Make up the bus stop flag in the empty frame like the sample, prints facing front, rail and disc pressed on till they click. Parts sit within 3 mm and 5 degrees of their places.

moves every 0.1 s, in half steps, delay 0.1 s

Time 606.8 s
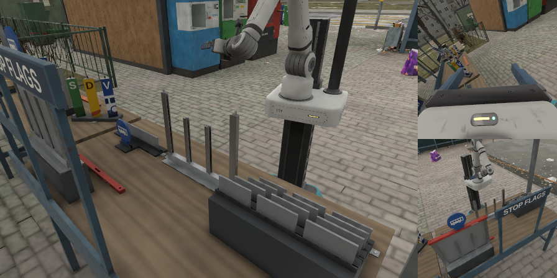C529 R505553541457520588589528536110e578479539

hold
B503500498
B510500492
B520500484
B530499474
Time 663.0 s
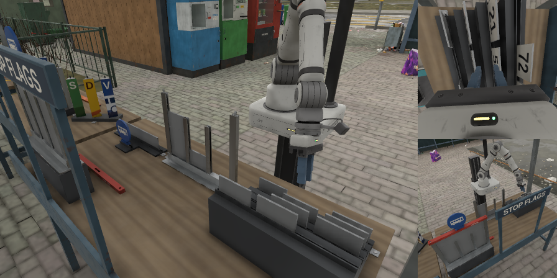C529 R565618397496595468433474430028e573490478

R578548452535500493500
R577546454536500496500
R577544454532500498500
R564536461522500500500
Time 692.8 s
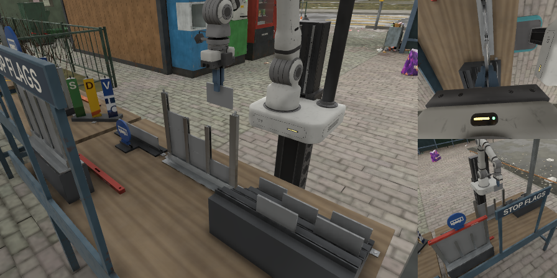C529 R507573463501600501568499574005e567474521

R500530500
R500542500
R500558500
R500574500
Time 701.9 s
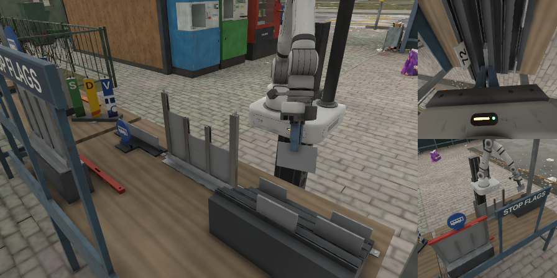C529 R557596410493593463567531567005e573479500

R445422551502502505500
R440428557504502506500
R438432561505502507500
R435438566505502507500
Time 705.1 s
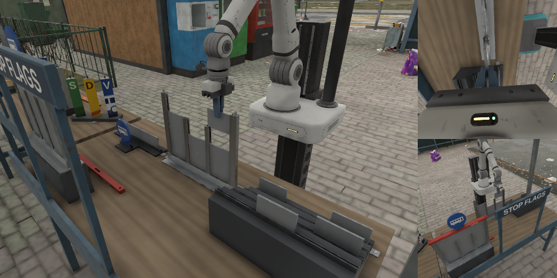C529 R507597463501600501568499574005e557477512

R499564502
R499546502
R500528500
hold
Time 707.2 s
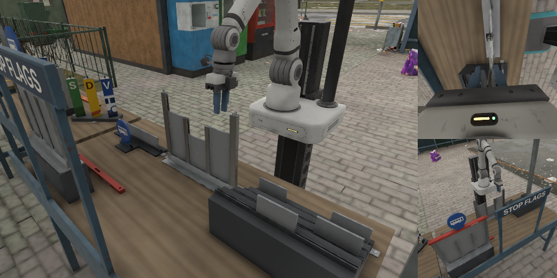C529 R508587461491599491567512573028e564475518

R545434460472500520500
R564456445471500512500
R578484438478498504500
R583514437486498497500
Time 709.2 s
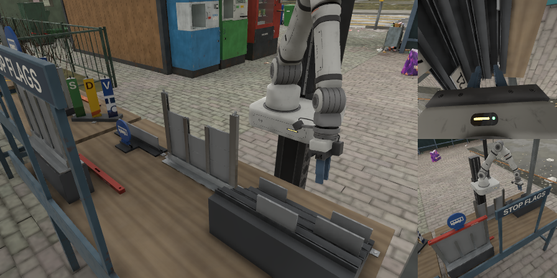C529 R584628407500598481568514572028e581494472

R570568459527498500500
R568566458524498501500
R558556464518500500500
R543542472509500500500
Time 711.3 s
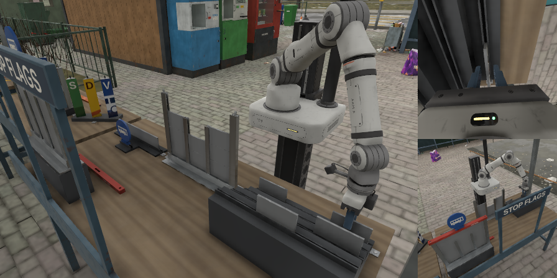C529 R601655397500600500568500573028e592519450

hold
hold
hold
hold
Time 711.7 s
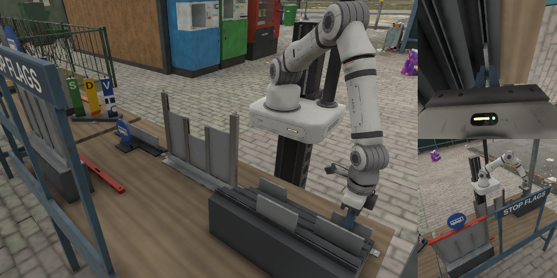C529 R601655397500600500568500573006e593519450

R500496500
R500482500
R499462502
R499434502
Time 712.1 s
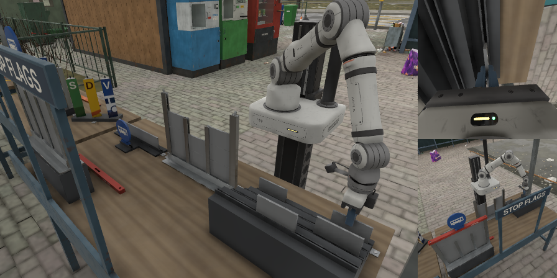C529 R601653397500600500568500573005e592518450

R497412501498500499500
R496398500492500498500
R493392501483500498500
R488394501474500498500
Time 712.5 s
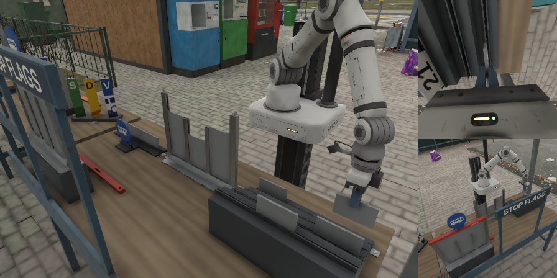C529 R600634397501600496568503573005e591507459

R483400503468500497500
R479406503464500495500
R473408504464500495500
R462408512470500498500
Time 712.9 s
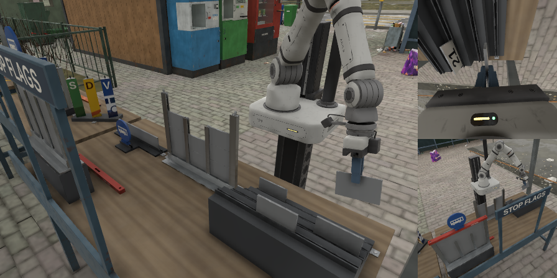C529 R596614397504596472568518571005e587491476

R453406519477500502500
R440410526487502504500
R427418533496502507500
R418432539503502508500
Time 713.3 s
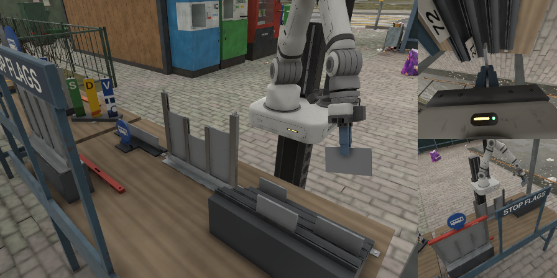C529 R584593402502591459568529567005e580479498

R412444541503502508500
R406458544503502508500
R402466547504502511500
R397476549504502511500
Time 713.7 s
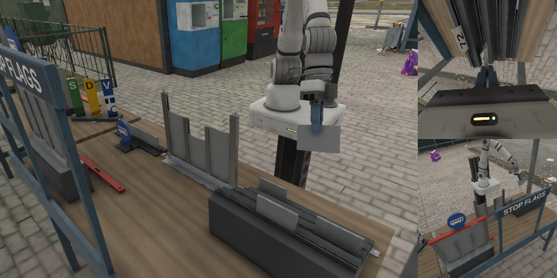C529 R564583412496592460567532567005e576475511

R396486551505504512500
R394496550505504512500
R395502548505502512500
R394508550505502512500
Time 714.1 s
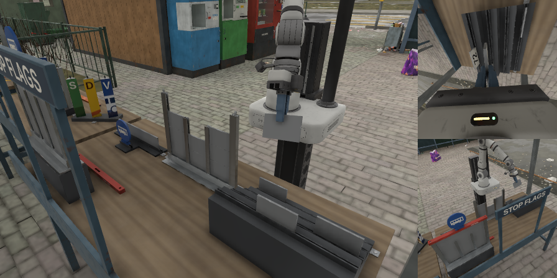C529 R543581422489592463566535567005e574474517

R394512550505504512500
R395514553505504512500
R398514556505502512500
R401514562505502512500
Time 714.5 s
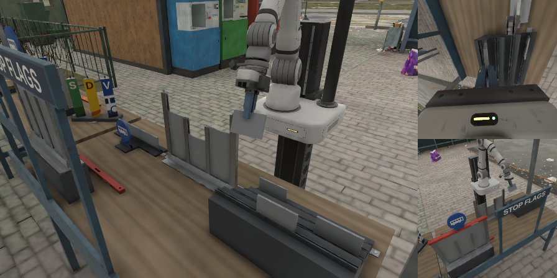C529 R522583433481592466564538567005e571474519

R408516568508504511500
R416516578512504508500
R425516587514502503500
R436516591521502493500
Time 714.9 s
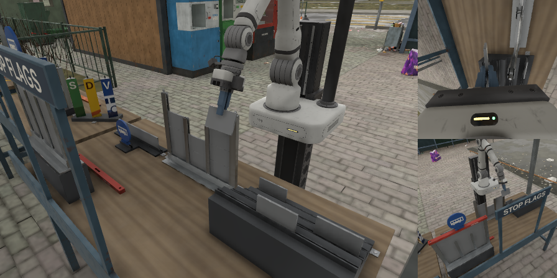C529 R504586449476593472563536568005e567474520

R445516591528502485500
R452516586530500480500
R455514585530500475500
R454514587526500475500
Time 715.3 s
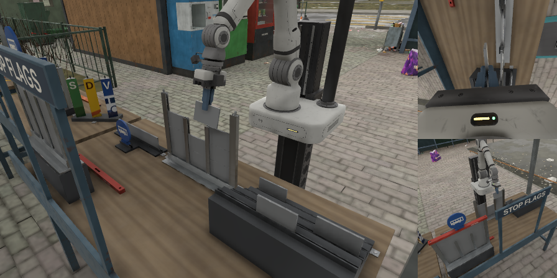C529 R495589465487599489567517573005e563475519

R451514588520500479500
R460512571512500486500
R472508551
R487504527
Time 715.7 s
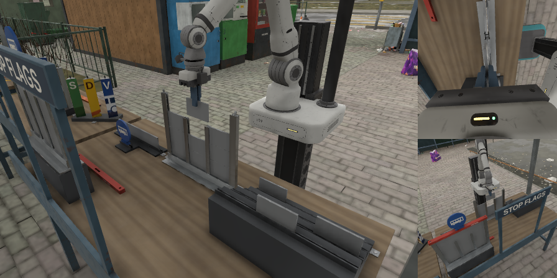C529 R486591482501600500568499574005e552478518

hold
hold
hold
hold
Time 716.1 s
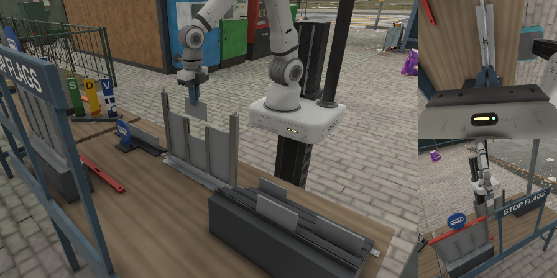C529 R485591483501600501568499574005e552478519

R501508498
R502518496
R502524496
R499528497
R500544500
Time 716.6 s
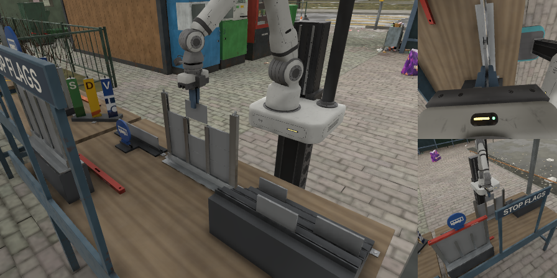C529 R486594483501600501568499574005e550478518

R500560500
R499566502
R500560500
R500542500
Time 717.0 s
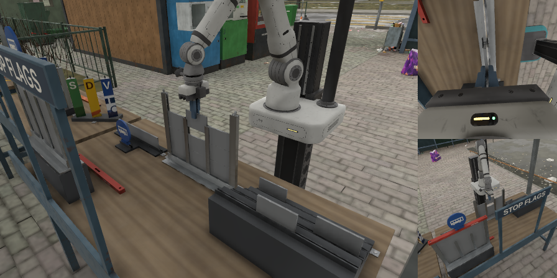C529 R486606483501600501568499574005e544481514

R500526500
R500512500
hold
hold
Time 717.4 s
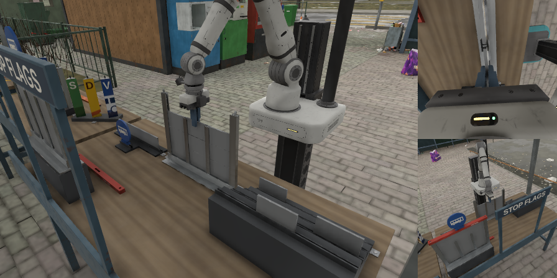C529 R486612483501600500568499574005e539483512

R500500500500500500523
hold
hold
hold
hold
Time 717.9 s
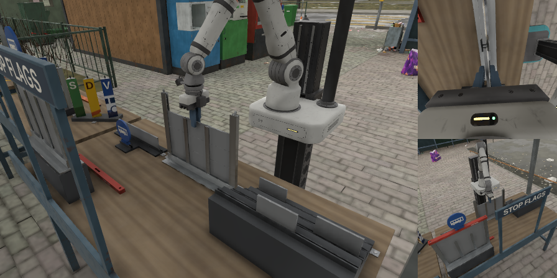C529 R486613483501600500568499574016e539483512

hold
R500494500
R500476500
R499454502
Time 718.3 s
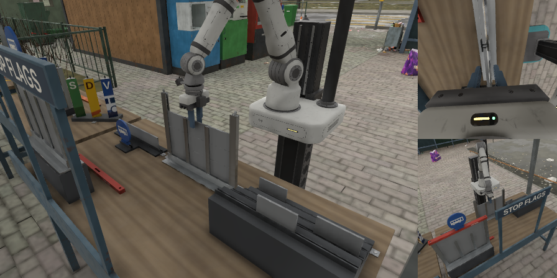C529 R486612483501600500568499574028e540483512

R496424504498500504500
R492402507497500510500
R483394512492500521500
R474402516487500529500
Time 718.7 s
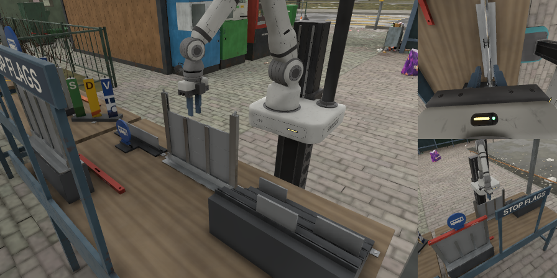C529 R484595484496600499568504574028e553477520

R463414524487500534500
R453424532487502534500
R436436546491502531500
R424452562495500529500
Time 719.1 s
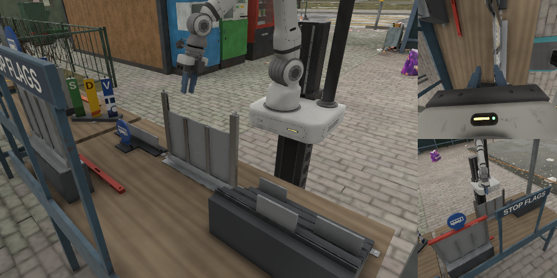C529 R477579488475596490565524572028e564474527

R417474572500500518500
R415496576506502510500
R415514576508502506500
R415526576508502506500
